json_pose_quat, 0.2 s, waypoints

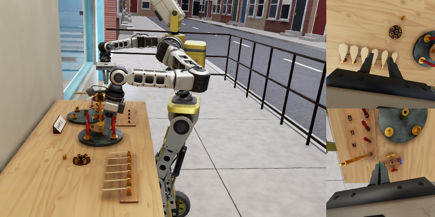R 446 -118 164, -8 19 -98, 92 39 0, 3. L 223 581 172, 21 4 -98, 18 -98 -1, 40. Base. Camera -89 1555 610, 10 -94 -33, -99 -13 5
{"right": {"position": [0.446, -0.118, 0.164], "rotation": [0.088, -0.547, -0.830, -0.057], "gripper": 0.003}, "left": {"position": [0.223, 0.581, 0.172], "rotation": [0.012, -0.990, -0.091, -0.105], "gripper": 0.040}, "base": [0.000, 0.000, 0.000]}

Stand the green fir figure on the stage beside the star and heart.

{"right": {"position": [0.465, -0.139, 0.117], "rotation": [0.087, -0.533, -0.840, -0.055], "gripper": 0.000}}
